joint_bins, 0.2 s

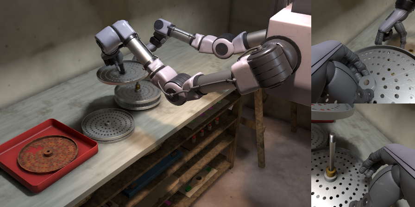R joints 59 -7 42 29 -77 -25, 710 -75 115, -18 27 -95, 81 59 1, 56, tips 15 11 124, 24 82 125, 5 82 125, -11 41 65, -27 37 58. L joints 54 -4 73 30 -98 -15, 670 120 217, -15 -25 -96, -81 58 -2, 22, tips 15 -26 124, 22 -64 126, 5 -62 125, -12 -43 56, -28 -40 51. Torso joints 459. Base. Camera -219 1122 866, 50 -69 -52, -82 -58 -1

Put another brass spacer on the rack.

112 143 155 138 113 124 162 128 128 128 128 128 128 128 128 128 128 128 128 128 128 128 134 110 116 112 137 131 19 128 128 128 128 128 128 128 128 128 128 128 128 128 128 128 128 128 128 128
